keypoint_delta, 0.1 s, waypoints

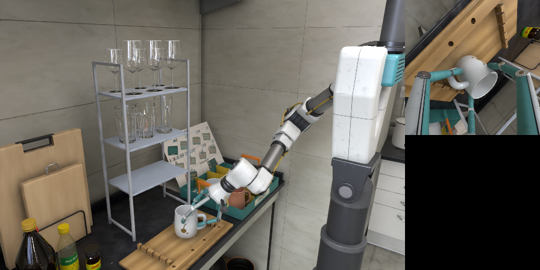R -36 661 999, -61 77 18, -74 -64 22, 79, tips 0 -34 198, 46 22 200, -47 22 199. Base. Camera 746, 0 31 95, 100 -1 0

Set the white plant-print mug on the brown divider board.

R502502499487491505508507499t500499500i495500500m505500500 B500500500
